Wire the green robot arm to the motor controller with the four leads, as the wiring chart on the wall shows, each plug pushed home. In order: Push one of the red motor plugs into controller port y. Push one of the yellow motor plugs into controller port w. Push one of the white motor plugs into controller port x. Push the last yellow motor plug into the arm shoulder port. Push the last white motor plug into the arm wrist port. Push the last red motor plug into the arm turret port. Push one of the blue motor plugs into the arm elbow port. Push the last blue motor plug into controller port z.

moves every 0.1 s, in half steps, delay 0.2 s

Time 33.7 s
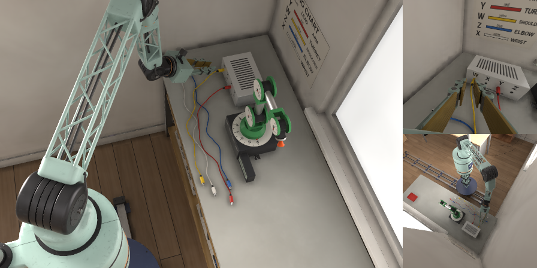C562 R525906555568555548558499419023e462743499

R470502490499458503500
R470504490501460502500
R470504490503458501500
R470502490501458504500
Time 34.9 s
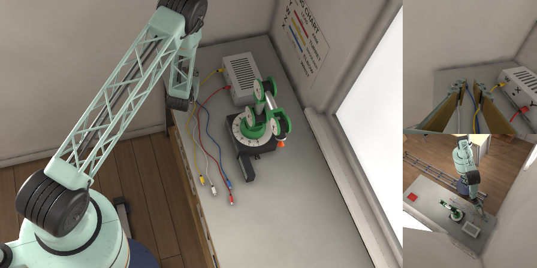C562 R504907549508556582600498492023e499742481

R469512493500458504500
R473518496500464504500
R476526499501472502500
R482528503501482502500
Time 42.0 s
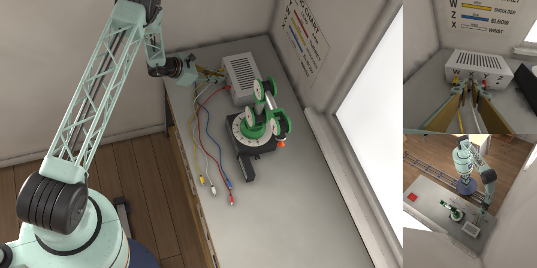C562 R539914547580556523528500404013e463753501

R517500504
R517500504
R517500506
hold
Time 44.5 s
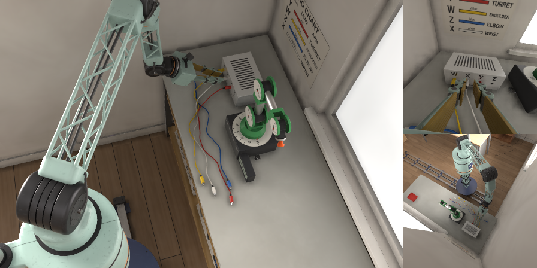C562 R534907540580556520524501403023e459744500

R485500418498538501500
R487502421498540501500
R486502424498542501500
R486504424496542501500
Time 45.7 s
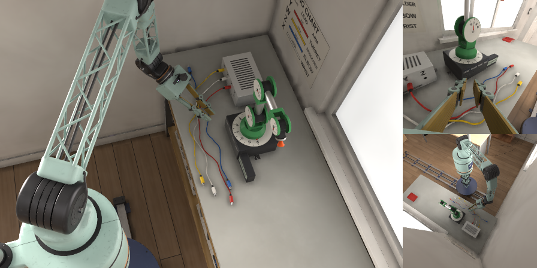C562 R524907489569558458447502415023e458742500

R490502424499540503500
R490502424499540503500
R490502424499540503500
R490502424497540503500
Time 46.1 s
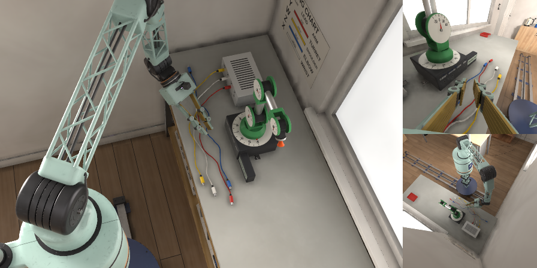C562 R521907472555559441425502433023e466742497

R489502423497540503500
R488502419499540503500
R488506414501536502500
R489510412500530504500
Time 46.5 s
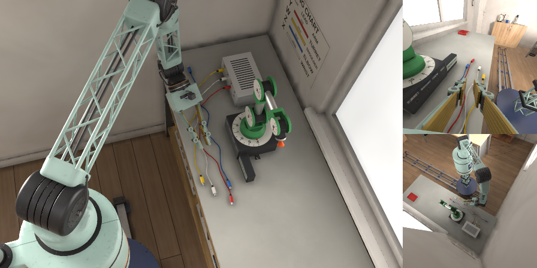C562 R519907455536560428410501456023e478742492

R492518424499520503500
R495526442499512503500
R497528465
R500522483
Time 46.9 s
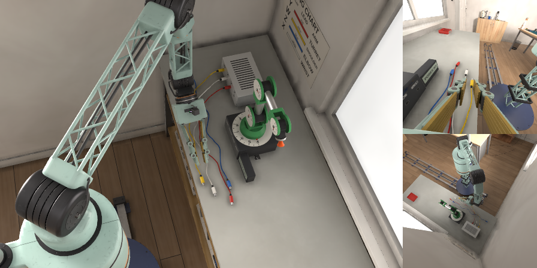C562 R517911439524560424404500470023e489743488

R500512494500502500500
R502506499
hold
R500500500
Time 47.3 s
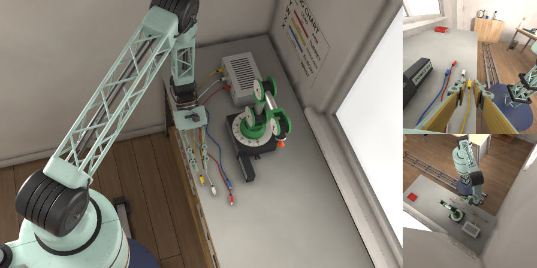C562 R517914437522560423404500472023e490747488

hold
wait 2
R502508489
R504518477
R505522474
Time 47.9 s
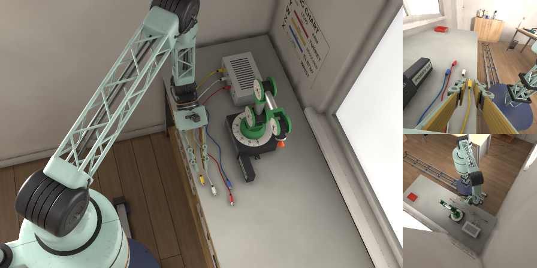C562 R517914437522560423404500472023e491747487

R502522478
R502522484
R503520490
R502514493
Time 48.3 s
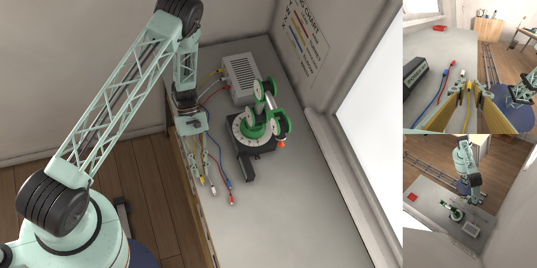C562 R518919431522560423404500472023e494752487

R500510496
R501506497
hold
hold
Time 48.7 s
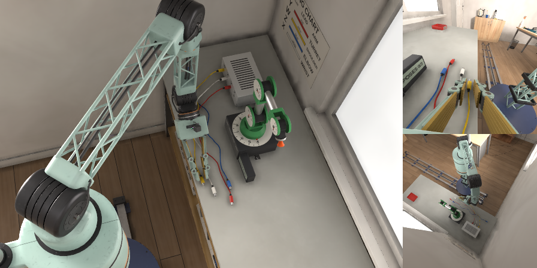C562 R518922430522560423404500472023e495754487

R500500500500500500477
hold
hold
hold
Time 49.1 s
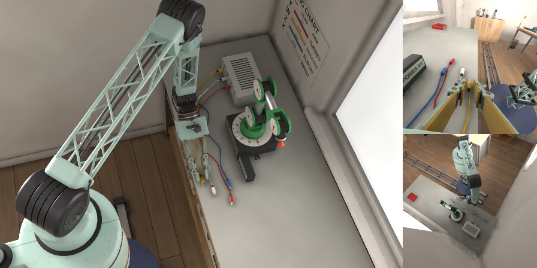C562 R518922430522560423404500472015e495754487

hold
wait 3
R500480506
R503460514500496500500
R504450520500486500500
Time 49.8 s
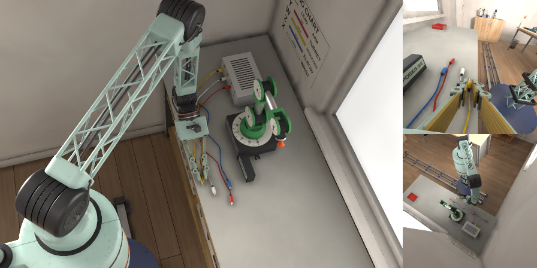C562 R518922430522560423404500472013e494752487

R505450524500474500500
R504460526497466499500
R504472526497462499500
R505482528499462496500
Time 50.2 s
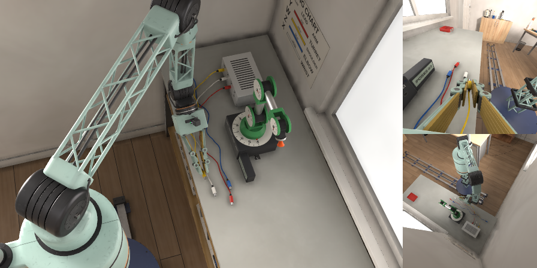C562 R519911435532561428409499459013e487741488

R505486530499462498500
R506490532499462498500
R506496532499462498500
R504498533499462498500
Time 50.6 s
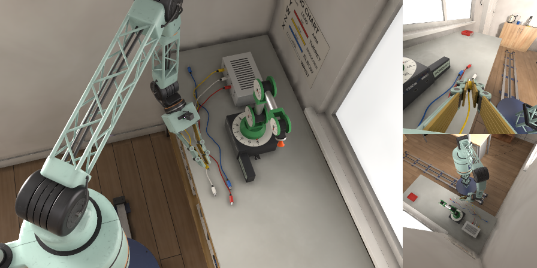C562 R521907441552561440424499434013e476738493

R506500532502462499500
R508500531502462499500
R508500531500462500500
R506500532500462500500
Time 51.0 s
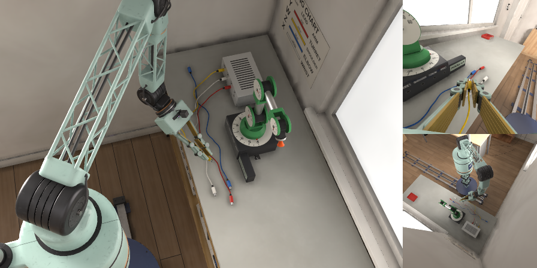C562 R522907448567560457446500416013e469738495

R508500531502462499500
R508500531501462497500
R508500531501462497500
R510500531502462499500
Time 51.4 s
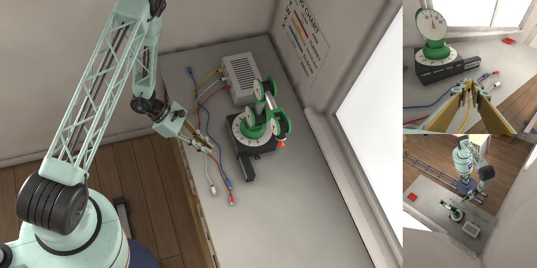C562 R524907455576561477472499404013e467740497

R512500530502460499500
R512502530502460499500
R510504532502462499500
R513510534502464499500
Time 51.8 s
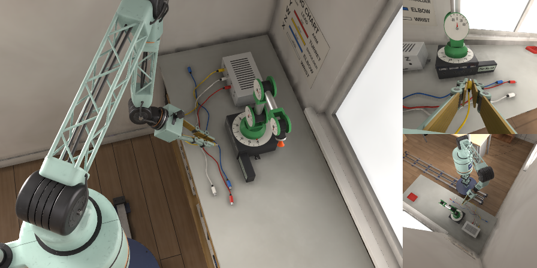C562 R525907462580561500500499400013e472744496

R515518533502468499500
R519528522504478499500
R522536513502486499500
R526528507
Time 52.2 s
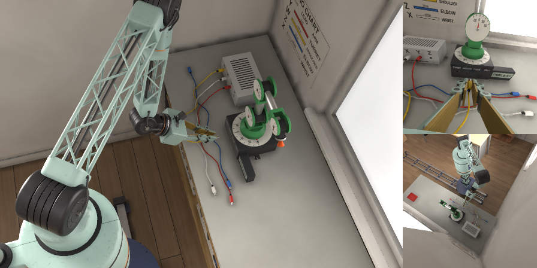C562 R528910469578561518523499403013e481750493

R526512505
R516502502
hold
R502500499
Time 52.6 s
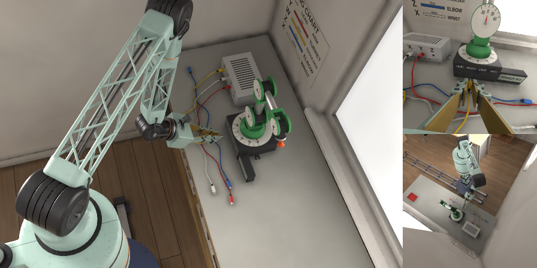C562 R533915471577560522528499404013e487754491

hold
hold
hold
R510496505
R518494508500498500500
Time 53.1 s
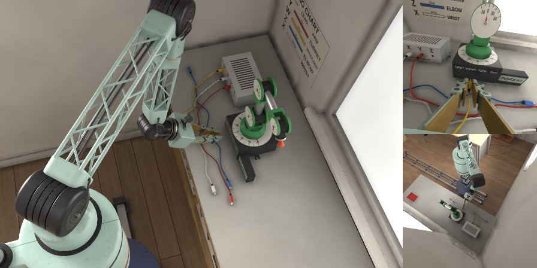C562 R533915471577560522528499404013e488754491

R521496509
R518498508
R517500504
R514500503
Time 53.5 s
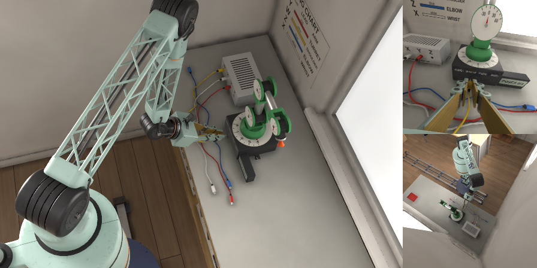C562 R537914473577560522528499404013e491752488

R512498504
R512498504
R514500503
R517500504502500499500
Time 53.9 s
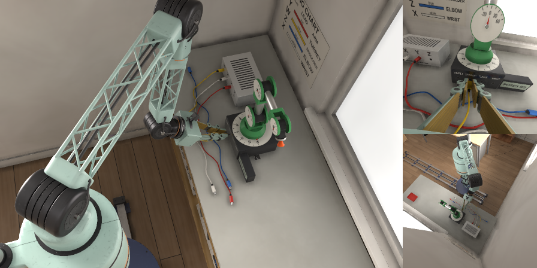C562 R540914474576560522529499404013e494751487

R517500506
R517500506
R515500505
hold
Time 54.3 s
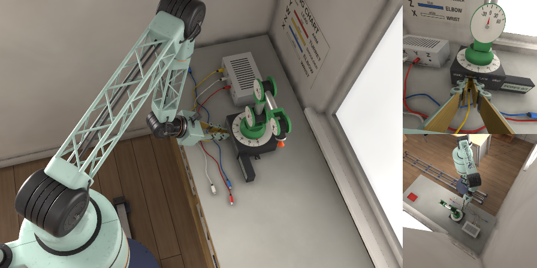C562 R542914474576561523529500404013e496750485

R508500503
R503500501
R500500500
R498500501
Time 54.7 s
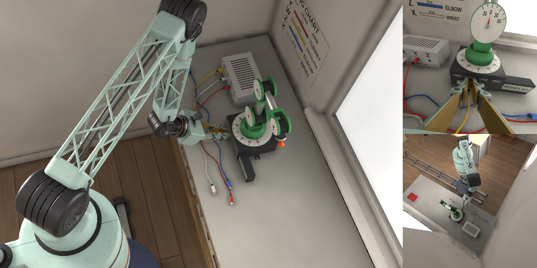C562 R542914474576561523529500404013e496750485

hold
hold
R499498498500500500514
R499498498500500500510
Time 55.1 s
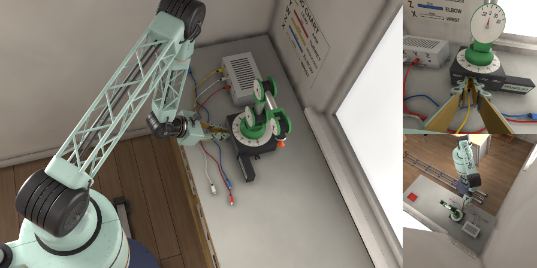C562 R542914474577560523528500404013e495751486

hold
hold
hold
hold
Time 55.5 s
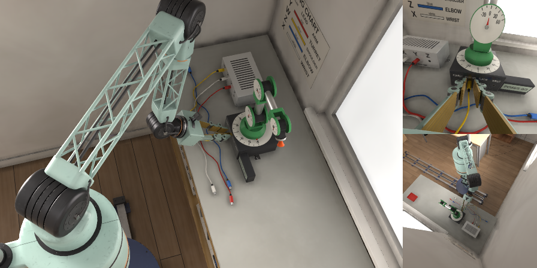C562 R542914474577560523528500404027e495751486

hold
hold
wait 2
R488486496
R474472489500504500500
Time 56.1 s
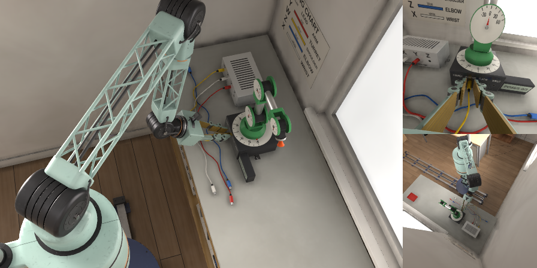C562 R542914474577560523528500404023e495751486

R467466476500516500500
R471474468500526500500
R476484466497534499500
R483490468497538499500
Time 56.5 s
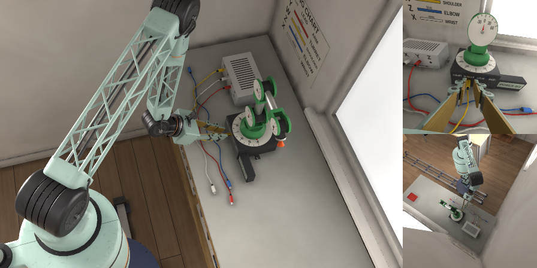C562 R536908470578560518522501402023e487745489

R488496468497540499500
R491498467498540501500
R492500469498540501500
R492500469496540501500
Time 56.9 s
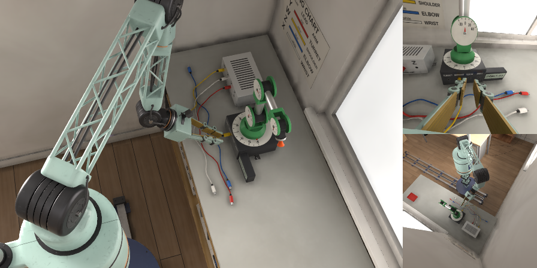C562 R533906463580560497496501400023e477741493

R492502469496540501500
R494502468498538501500
R494502468498538501500
R494502468498538501500
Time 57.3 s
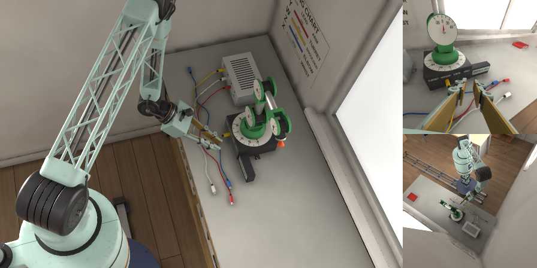C562 R532906456576560475468500405023e474739493

R496504467498538501500
R496504467501538502500
R495502465501538502500
R495500465498538501500
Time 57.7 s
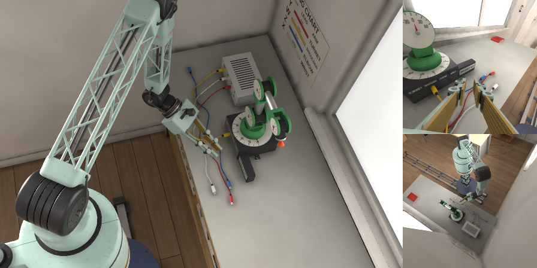C562 R531907449566560455443500418023e478738492

R496502467498538501500
R498504467501538502500
R498504467501536502500
R497504465498536501500
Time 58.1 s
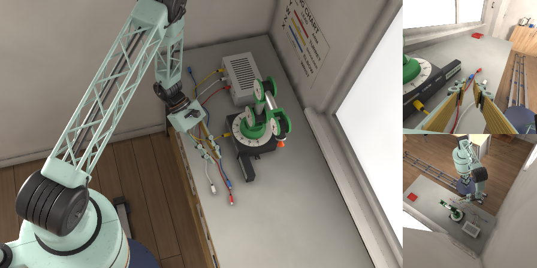C562 R529907442551560438422500437023e485738488

R497508465498536501500
R498510462501534502500
R498516462501528502500
R500522466500520500500
